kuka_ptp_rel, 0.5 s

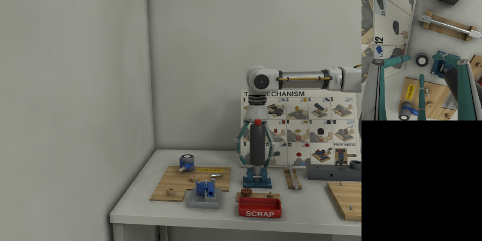R joints 131 84 -119 112 93 -90 -70, 504 -511 829, 0 0 -100, -13 99 0, 68, tips 0 -40 200, 35 20 199, -34 20 199. Torso joints 213. Base. Camera 64 679 1277, 52 -82 -23, -85 -52 -3

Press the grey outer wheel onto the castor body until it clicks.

PTP_REL {A1 -2.61, A2 -0.03, A3 -0.61, A4 0.15, A5 -1.45, A6 2.90, A7 0.22}
GRIP(67.9)
